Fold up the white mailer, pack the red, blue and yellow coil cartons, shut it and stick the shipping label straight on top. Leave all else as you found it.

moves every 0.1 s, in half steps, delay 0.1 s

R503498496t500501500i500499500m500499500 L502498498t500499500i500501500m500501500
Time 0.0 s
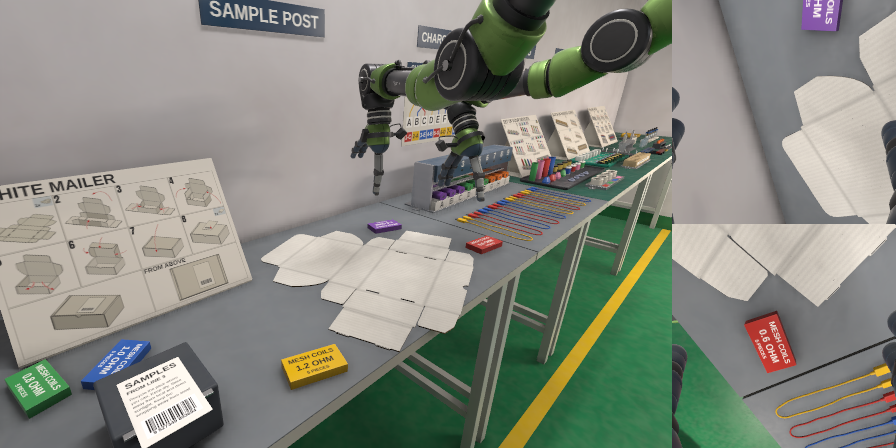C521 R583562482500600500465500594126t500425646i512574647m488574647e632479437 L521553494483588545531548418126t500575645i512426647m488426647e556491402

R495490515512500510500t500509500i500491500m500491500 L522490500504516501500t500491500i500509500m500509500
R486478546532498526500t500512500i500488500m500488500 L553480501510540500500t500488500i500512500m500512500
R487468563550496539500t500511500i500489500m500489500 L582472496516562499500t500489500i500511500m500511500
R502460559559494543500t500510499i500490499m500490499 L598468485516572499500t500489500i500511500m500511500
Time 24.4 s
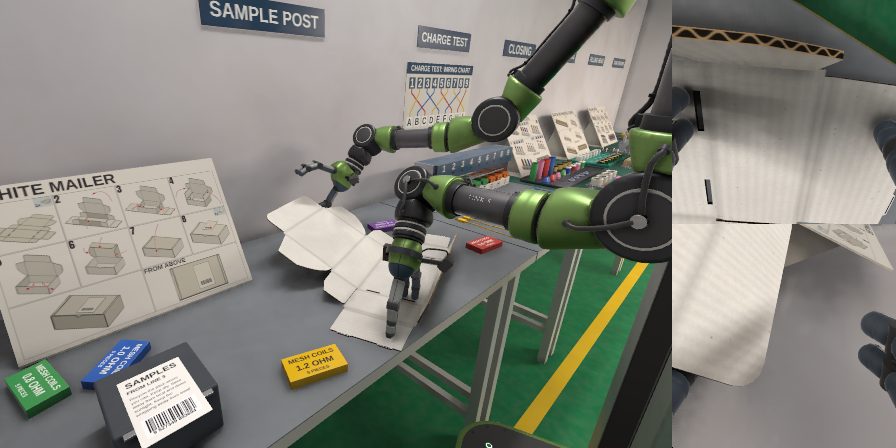C521 R482564492417525450479403487098t500441645i512557647m488557647e598518475 L533601401500600501458501409120t500569645i512432647m488432647e593531350

R601388447508478489500 Li500502501
R605400445506486491500 Lm500502501
R609414444503492492500 L502514498502500498500t500496501m500502500
R611428445501494494500 L503510496507500495500t500497501m500502501
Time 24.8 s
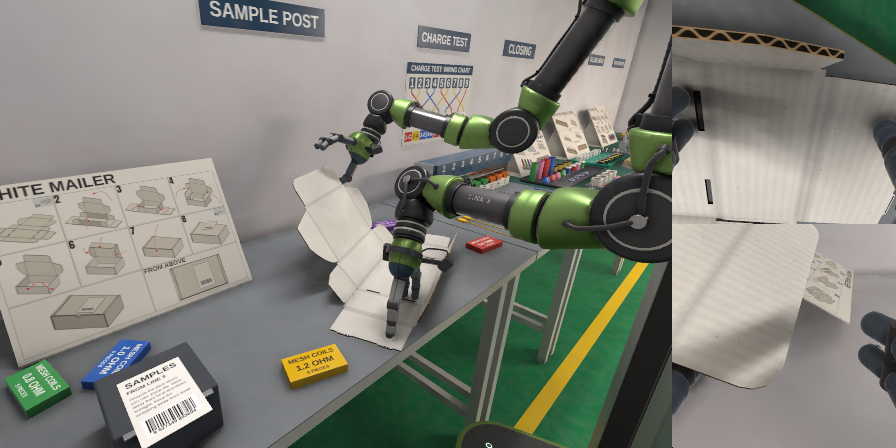C521 R500544483426533441475406479099t500441645i512557647m488557647e611525468 L533601401500600501458501409120t500569646i512432647m488432647e593531350

R614444443501494496500t500501500 L501502494522500490500t500494502i500505501m500505501
R616458441503494496500 L498490487540500481500t500490503i500507502m500506502
R616472439503496496500 L495480481560500472500i500505501m500505501
R614482439503496494500 L492474474575500465500t500498500i500496499m500496499
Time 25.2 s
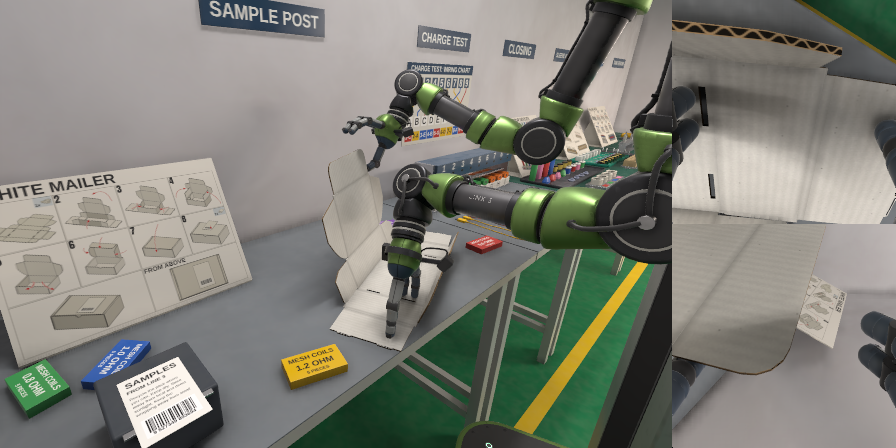C521 R516536476428535440473406477098t500441645i512557647m488557647e620528463 L533599401504600508458508409117t500570645i512437648m488436648e594531348

R610494440503496494500 L491474470584500460500
R608506442505498493500 L489478468589500459500
R603518445505498493500 L490484466586500460500
R599526448505498493500 L490492466582500464500
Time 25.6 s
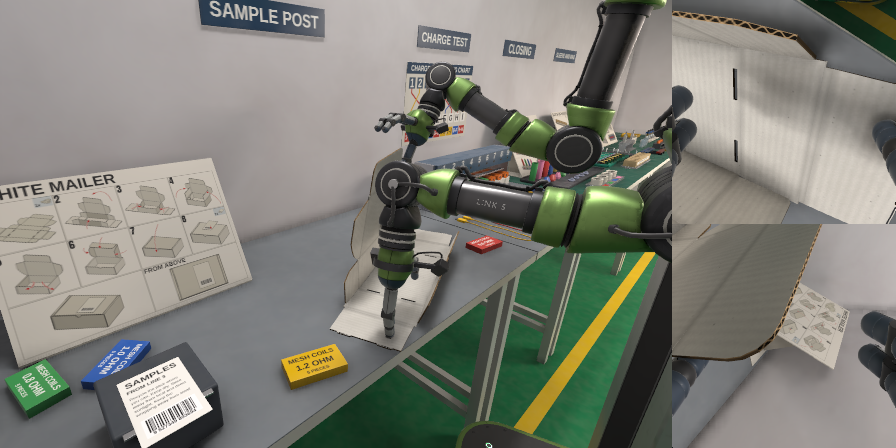C521 R534534466430539440471408474098t500442645i512557647m488557647e635531454 L531592398520588543464548420118t500568645i512434647m488433647e601530346

R590534451505498493500 L493500472573500466500
R583538456505500493500 L496504479562500470500
R567538465 L502508490547500478500t500504500
R551532475503500494500 L504510499533500486500t500508500
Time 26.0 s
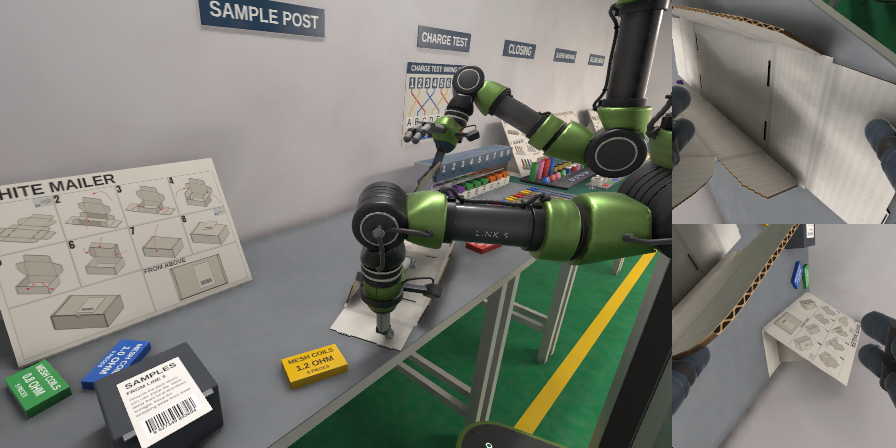C521 R551540457432544441467410470098t500442645i512557647m488557647e653530443 L529588392533560572475580445112t500561647i512433647m488433647e599531351

R531520485 Lt500511499
Rt500500501 Lt500514497
Lt500516496
Lt500517495
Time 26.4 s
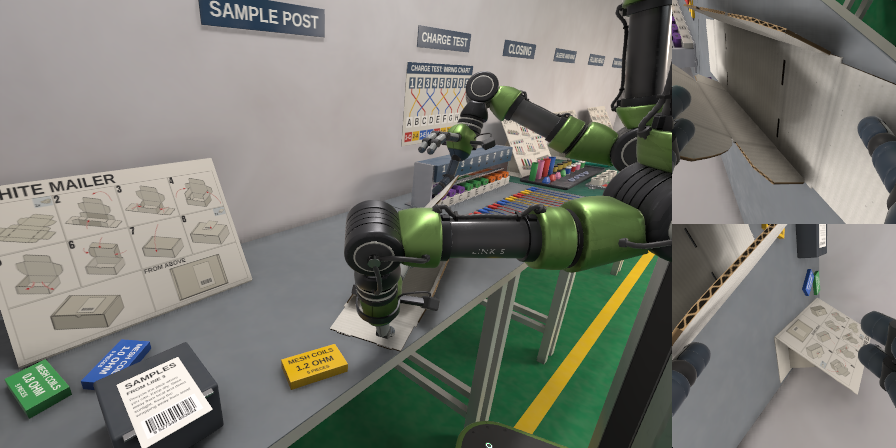C521 R556543454433546442466411470098t500442646i512557647m488557647e658529440 L528588391535553577477584452110t500560649i512433647m488433647e598531351

Lt500518494
Lt500519493
Rt500499499 Lt500521492
Rt500499499 Lt500522492
R498502502 Lt500523491
Lt500524491
Lt500525490
Lt500525490
Lt500526489
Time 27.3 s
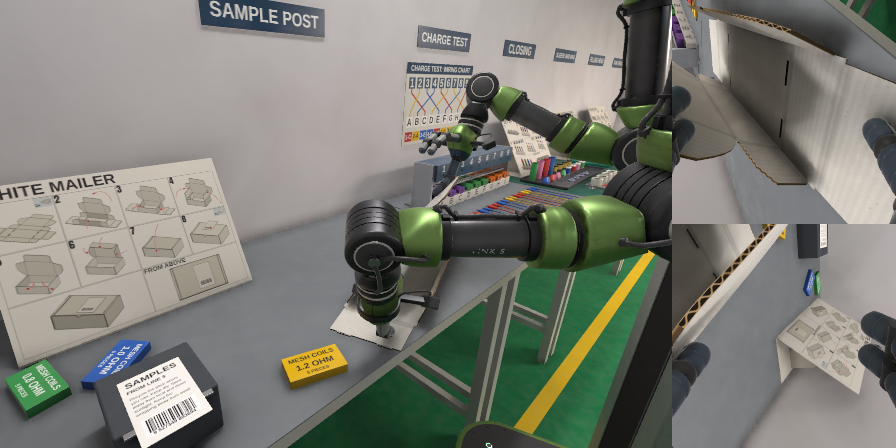C521 R556543455433546441466411470098t500442646i512557647m488557647e658529440 L529587392535553577478585452113t500563647i512433647m488433647e598531351

Lt500527489
Lt500528489
R478488512498500502500t500508500i500492500m500492500 L506520503t500501498i500507500m500508500
R438466532495500505500t500512500i500488500m500488500 L504524501t500493499i500511500m500511500
R397452553493500507500t500512500i500488500m500488500 L504526499t500492499i500511500m500511500
R371450564492500509500t500512500i500488500m500488500 L502520500t500491499i500510499m500510499
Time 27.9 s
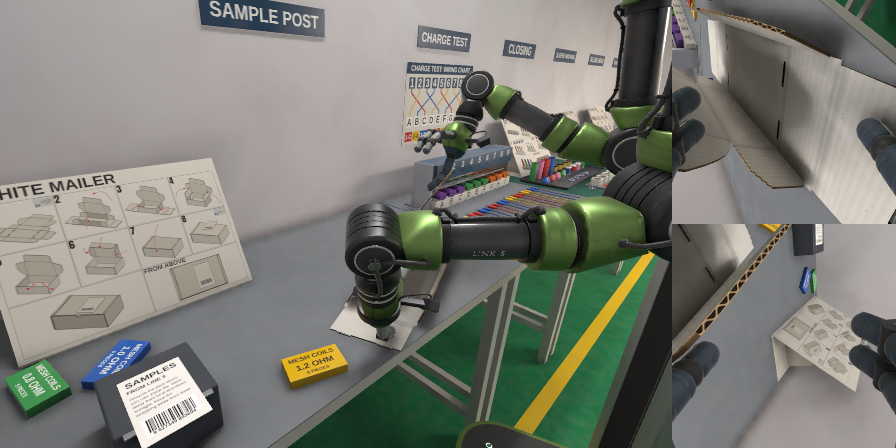C521 R551541457432544441467410471081t500450646i512549647m488549647e654529442 L529589391535552578478585453097t500556646i512441647m488441647e598531351

R363464571492500509500t500512500i500488500m500488500 L500514498t500490500i500511500m500511500
R362478571492502509500t500503500i500498500m500498500 L500512498t500496500i500511500m500511500
R362496571492504509500t500512498i500490499m500491499 L501508496t500495500i500511500m500510500
R363512571495504507500t500523495i500482497m500483497 L501506494t500497500i500505500m500505500
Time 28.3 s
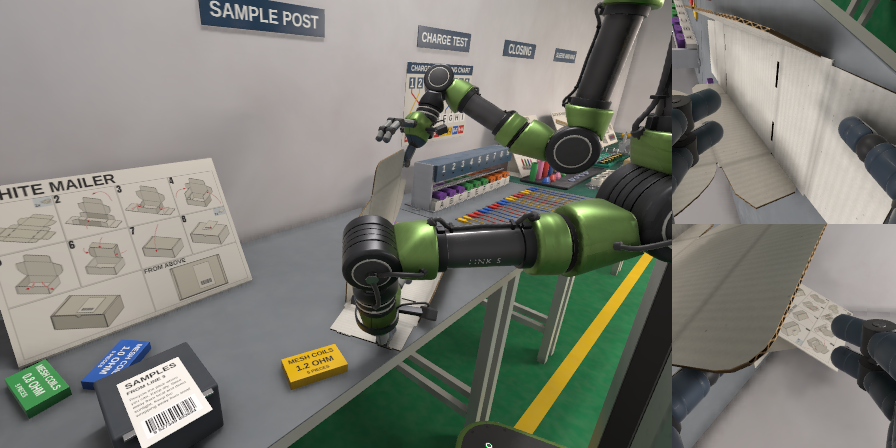C521 R526535470430537439472407476059t500462645i512538647m488539647e628530458 L528592391536551578479586454072t500544646i512455647m488455647e597531352

R367530574495504507500t500529491i500476495m500476495 L501506496t500500499i500500499m500500499
R374546581497504508500t500495502i500503501m500502501 L501508496t500495500i500503500m500504500
R411554590t500484504 L506488499491500505500t500490499i500508500m500508500
R470552602504502501500 L515452505474500512500t500501500i500502500m500502500
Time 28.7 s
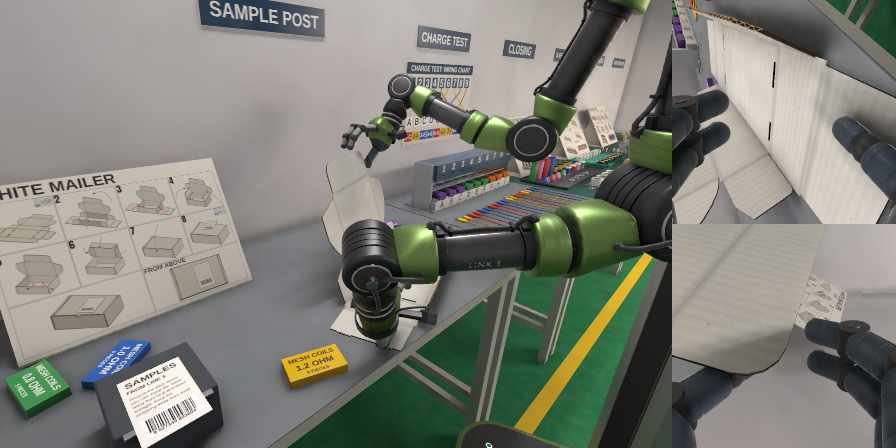C521 R507540481429533438475406479031t500477643i512525645m488526645e616527466 L528592390536550579479586454065t500540645i512458646m488458646e597531352

R541546578511498494500 L543422512458502519500
R607542527522492488500 L581410514449500523500
R648542469530484481500 L619432515456500521500
R666542434535480476500 L647468516471500515500
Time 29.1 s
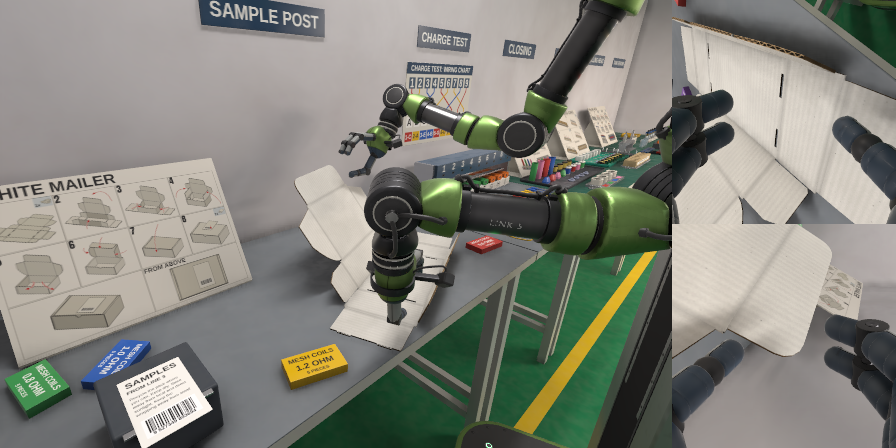C521 R513548491431540439472408472052t500465645i512534647m488534647e613525471 L535582392530570565471572437065t500541645i512459646m488459646e606530349

R654546408539476474500 L634496512
R626554386541472475500 L588508507
R589560363541468475500 L540506503
R553564349539464476500
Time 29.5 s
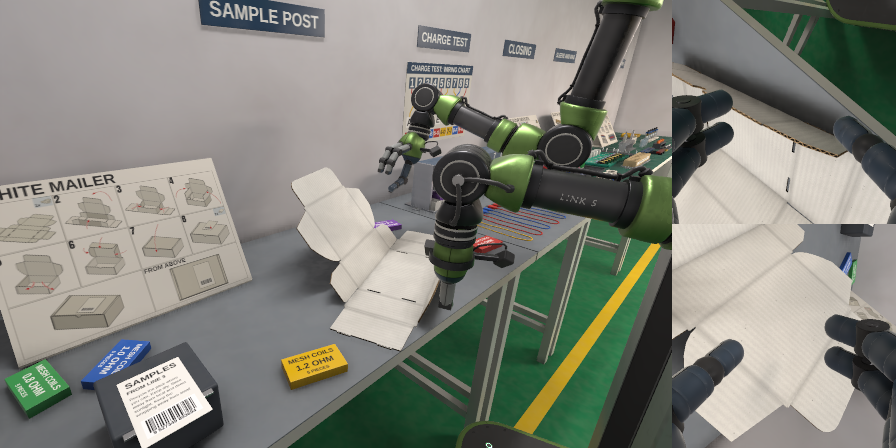C521 R537556477445561442466421449052t500464645i512534647m488534647e629530458 L555580394526577558467564430066t500542645i512459646m488459646e622524337

R529574347537464476500
R513586356535468476500
R505608379531476475500
R497626414527484472500
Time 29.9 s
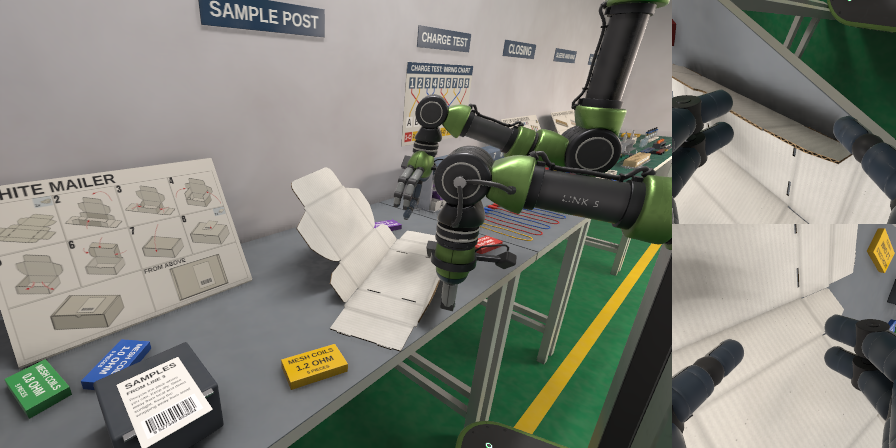C521 R542568453466578448467438428052t500464645i512534647m488534647e638531451 L555581394527577558468564430066t500542645i512459646m488459646e623524336

R493632446521492475500
R493624472514496480500
R496606487508500489500
R501588496
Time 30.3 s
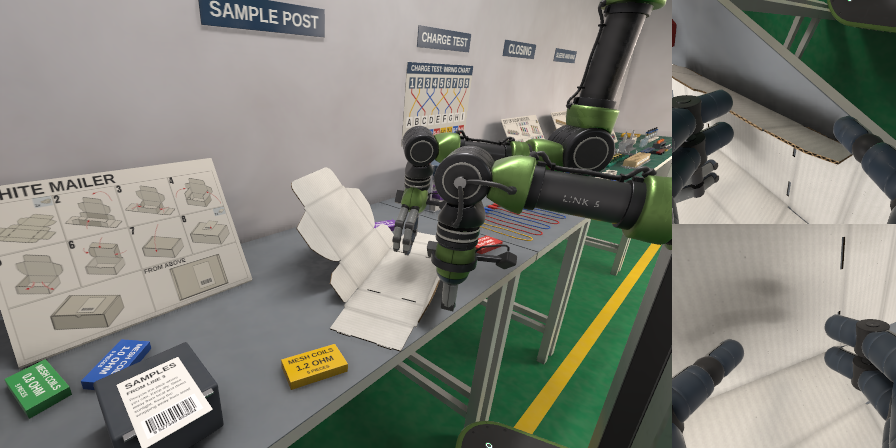C521 R541591444480588457464452420052t500464645i512534647m488534647e632531451 L555581394527577558468564430066t500542645i512459646m488459646e623524336

R502564498
R504538499
R503526496500500500500
Rt500493503
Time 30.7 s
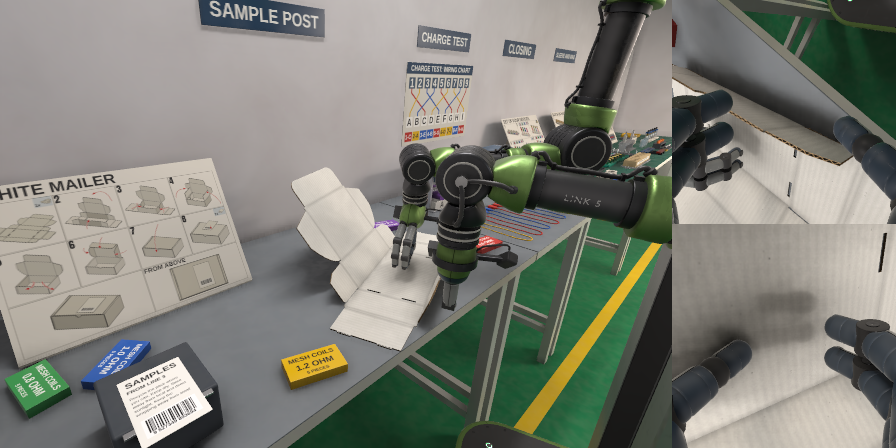C521 R541597445480589459463454419046t500471643i512534647m488534647e631530451 L556581394527577558468564431066t500542645i512459646m488459646e623524336

Rt500490504
Rt500488504
Rt500486504
Rt500484504
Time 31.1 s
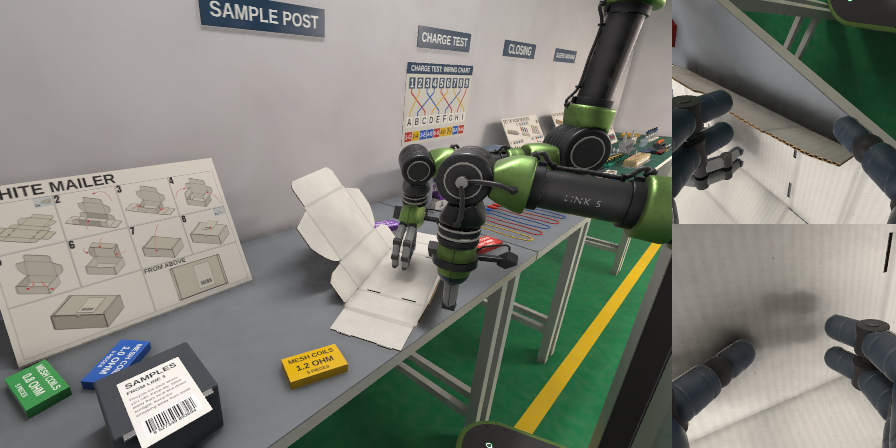C521 R542597445481590460463455419045t500472643i512534647m488534647e631530451 L555581394527577558468564431066t500542645i512459646m488459646e623524336

Rt500483504
Rt500482504 L496500499
Rt500480504
Rt500479504
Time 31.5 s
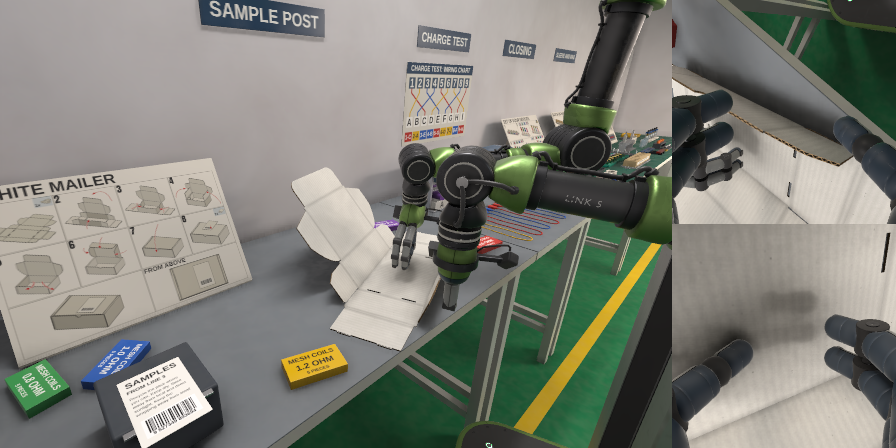C521 R541597445481590460463456419046t500471644i512534647m488534647e631531451 L555581394527577558468564431066t500542645i512459646m488459646e623524336

Rt500479504
Rt500478503
Rt500477502
Rt500476502 L495504505502500498500
L485522518511500494500
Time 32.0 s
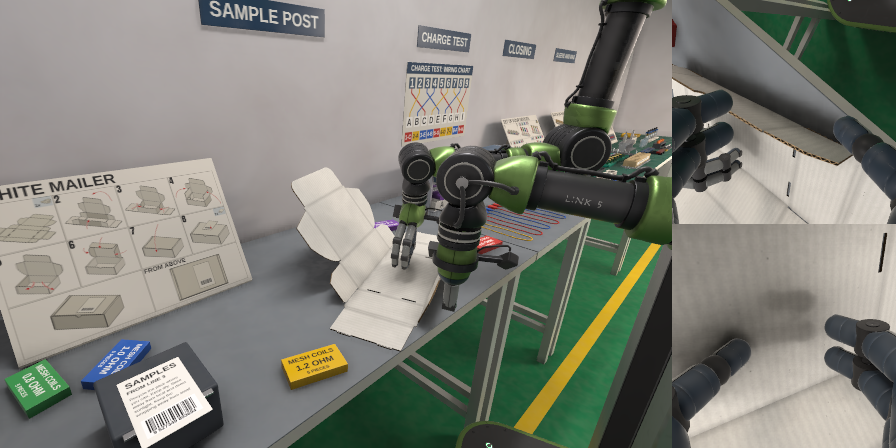C521 R541597445481590460463456418048t500469645i512534647m488534647e630530451 L555581394527577558468564431066t500542645i512459646m488459646e623524336

Rt500475502 L470540533522502488500
Rt500474501 L451546548525502486500
Rt500473501 L439536556522502488500
L432516565516500493500
